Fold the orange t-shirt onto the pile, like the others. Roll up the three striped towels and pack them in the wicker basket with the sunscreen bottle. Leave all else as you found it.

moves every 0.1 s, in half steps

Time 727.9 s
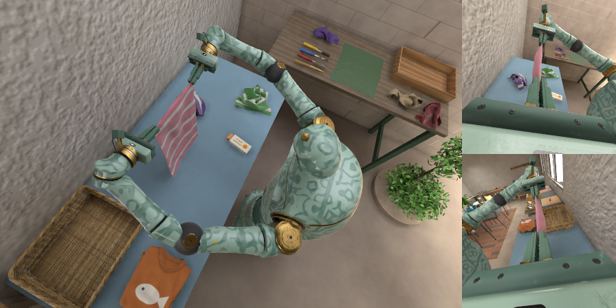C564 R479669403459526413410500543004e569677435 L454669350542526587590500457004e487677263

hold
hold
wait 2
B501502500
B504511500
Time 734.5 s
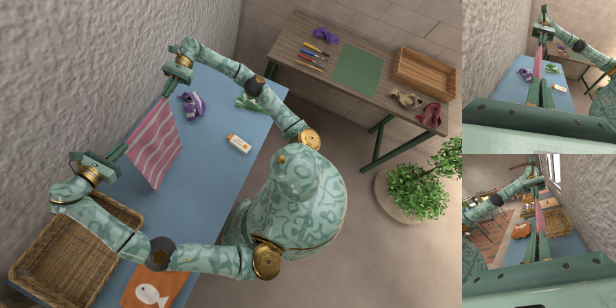C564 R456672387459526413410500543004e545677413 L430672334542526587590500457004e469677253

R472514506 L474516504
R474514506 L482512504e516494580
R482510502e446494426 L490504502e520492576
Re468496454 Le512496542
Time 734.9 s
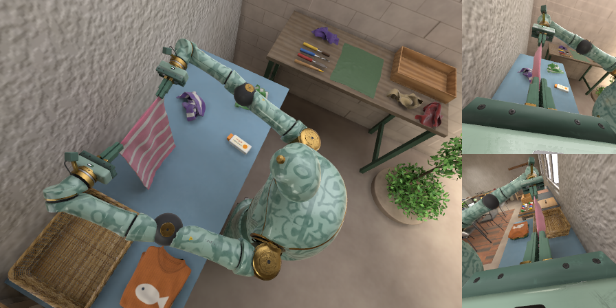C564 R450675388459526413410500543004e534676400 L426675335541526587590500457004e472676269

L504498498500500500500
L504498498
hold
R500498500
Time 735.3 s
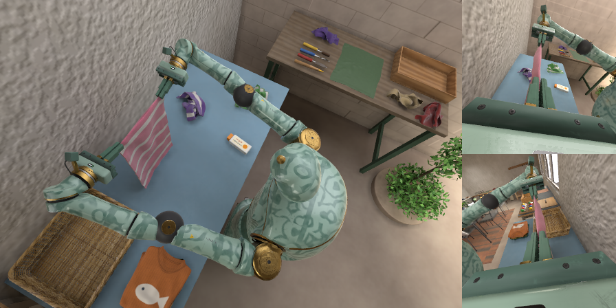C564 R450675388459526413410500543004e533676399 L426675335541526587590500457004e472676271

hold
hold
hold
hold
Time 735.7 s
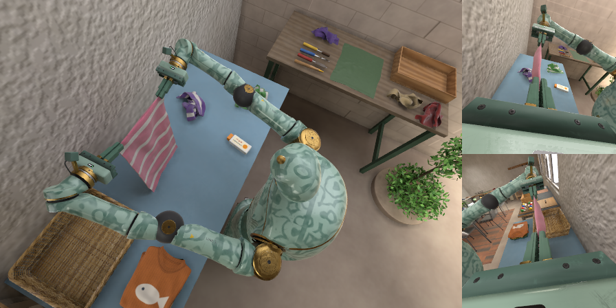C564 R450675388458526413410500543004e533676399 L426675335541526587590500457004e472676271

hold
R502498500
hold
hold
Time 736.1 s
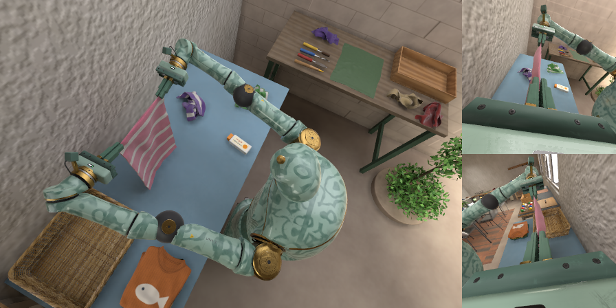C564 R450675388458526413410500543004e533676399 L426675335541526587590500457004e472676271

hold
hold
hold
hold
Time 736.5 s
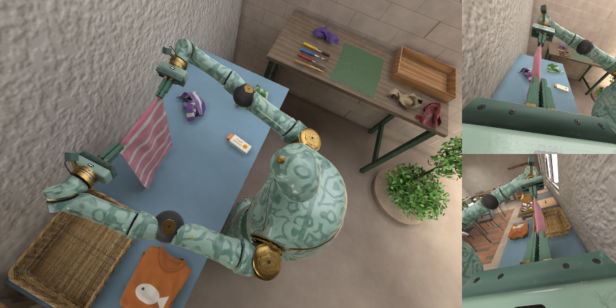C564 R450675388458526413410500543004e533676399 L426675335541526587590500457004e472676271

hold
hold
hold
hold
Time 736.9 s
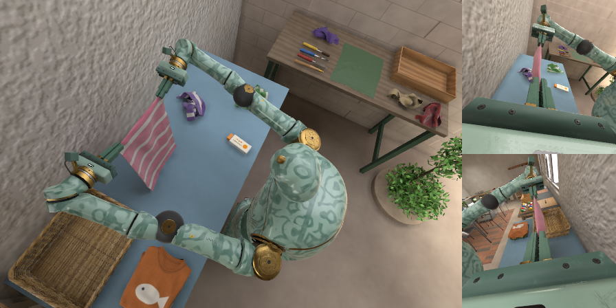C564 R450675388458526413410500543004e533676399 L426675335541526587590500457004e472676271

hold
hold
hold
hold
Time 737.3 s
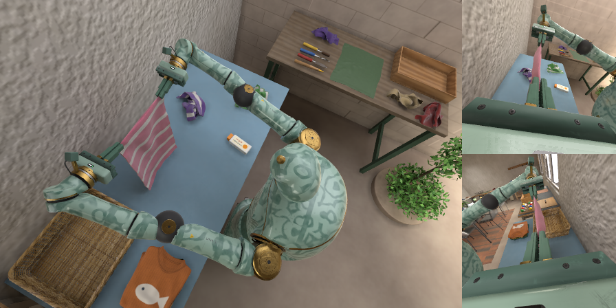C564 R450675388458526413410500543004e533676399 L426675335541526587590500457004e472676271

hold
hold
hold
hold
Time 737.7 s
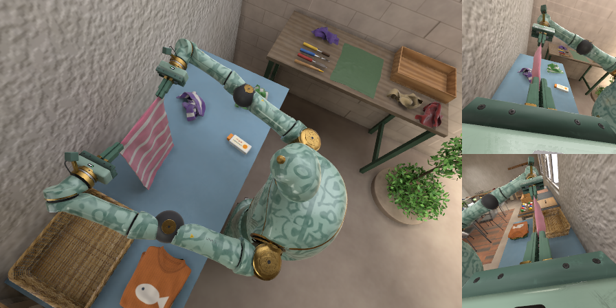C564 R450675388458526413410500543004e533676399 L426675335541526587590500457004e472676271

hold
hold
hold
hold
